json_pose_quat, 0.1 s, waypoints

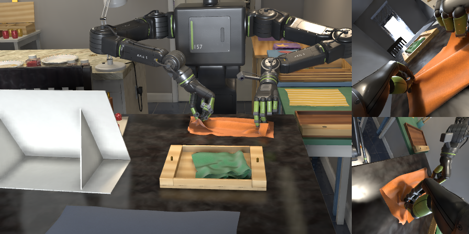R 436 -5 942, 36 1 -93, -36 93 -13, 0, tips 17 35 123, 24 46 124, 5 40 121, -10 43 56, -22 42 51. L 454 194 937, 36 0 -93, -92 19 -35, 0, tips 17 -58 118, 24 -65 125, 4 -33 117, -10 -43 56, -22 -42 51. Base. Camera 1834 127 1482, -92 -15 -35, -14 99 -4
{"right": {"position": [0.436, -0.005, 0.942], "rotation": [0.181, -0.190, 0.964, -0.031], "gripper": 0.000, "thumb": [0.017, 0.035, 0.123], "index": [0.024, 0.046, 0.124], "middle": [0.005, 0.040, 0.121], "ring": [-0.010, 0.043, 0.056], "little": [-0.022, 0.042, 0.051]}, "left": {"position": [0.454, 0.194, 0.937], "rotation": [0.143, -0.625, 0.759, -0.115], "gripper": 0.000, "thumb": [0.017, -0.058, 0.118], "index": [0.024, -0.065, 0.125], "middle": [0.004, -0.033, 0.117], "ring": [-0.010, -0.043, 0.056], "little": [-0.022, -0.042, 0.051]}, "base": [0.000, 0.000, 0.000]}

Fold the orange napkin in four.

{"right": {"position": [0.439, -0.005, 0.932], "rotation": [0.183, -0.192, 0.964, -0.031], "thumb": [0.019, 0.062, 0.110], "index": [0.018, 0.031, 0.117], "middle": [0.004, 0.031, 0.115], "ring": [-0.011, 0.042, 0.056], "little": [-0.021, 0.041, 0.051]}, "left": {"position": [0.459, 0.194, 0.932], "rotation": [0.150, -0.633, 0.750, -0.120], "thumb": [0.019, -0.074, 0.108], "index": [0.021, -0.050, 0.120], "middle": [0.004, -0.032, 0.116], "ring": [-0.010, -0.041, 0.057], "little": [-0.021, -0.041, 0.051]}, "base": [0.001, 0.000, 0.000]}
